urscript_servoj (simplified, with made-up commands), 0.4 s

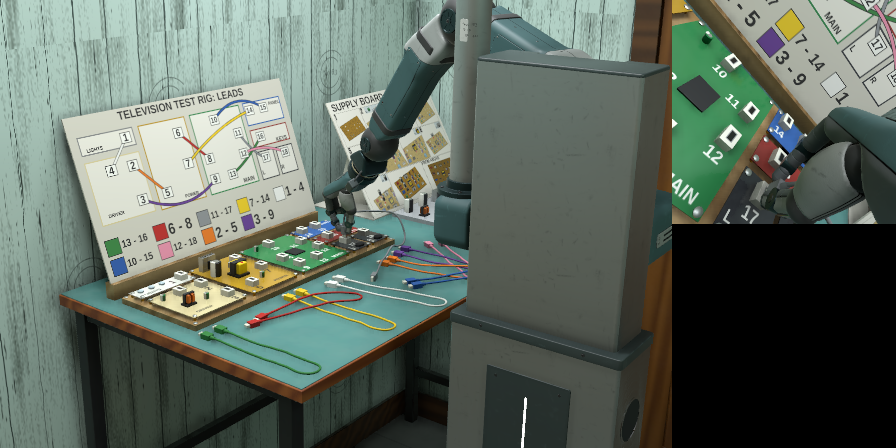R joints -74 61 82 -1 -15, 241 648 57, 16 -1 -99, 7 100 0, 2, tips 15 35 125, 16 59 125, 7 44 65. Torso joints 695. Base. Camera -1289 -546 698, 74 59 -31, 62 -78 0
servoj([-1.2896, 1.0726, 1.4297, -0.0229, -0.2595])
rq_move(250)
set_thumb([0.015, 0.035, 0.125])
set_index([0.016, 0.059, 0.125])
set_middle([0.007, 0.044, 0.065])
set_torso([0.695])
set_base([0.000, 0.000, 0.0000])

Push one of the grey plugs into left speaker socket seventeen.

servoj([-1.2873, 1.0743, 1.4302, -0.0252, -0.2604])
rq_move(255)
set_thumb([0.016, 0.042, 0.123])
set_index([0.017, 0.053, 0.123])
set_base([0.000, 0.000, 0.0007])
